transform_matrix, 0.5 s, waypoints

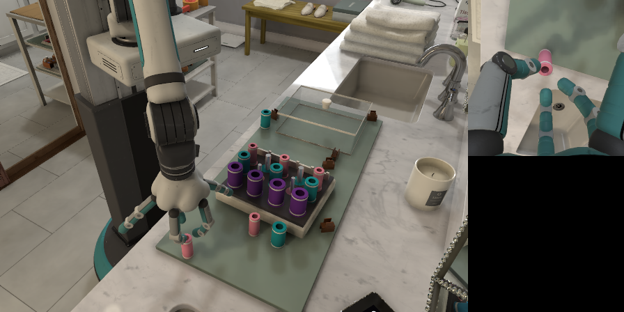R 549 -233 102, 0 1 -100, 95 -30 0, 32, tips 0 -24 147, 113 -37 129, 14 19 146, -14 20 146, -113 -36 129. Base. Camera 970 -501 672, -57 54 -62, 69 73 0
matrix: 0.299 0.954 -0.002 0.549 0.954 -0.299 0.008 -0.233 0.007 -0.004 -1.000 0.102; gripper: 0.032; thumb: 0.000 -0.024 0.147; index: 0.113 -0.037 0.129; middle: 0.014 0.019 0.146; ring: -0.014 0.020 0.146; little: -0.113 -0.036 0.129
base: 0.000 0.000 0.000

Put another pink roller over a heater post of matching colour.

matrix: 0.314 0.949 0.002 0.549 0.949 -0.314 0.004 -0.236 0.004 0.001 -1.000 0.094; gripper: 0.033; middle: 0.015 0.020 0.146; ring: -0.015 0.019 0.146; little: -0.114 -0.037 0.129
base: 0.001 0.000 0.000
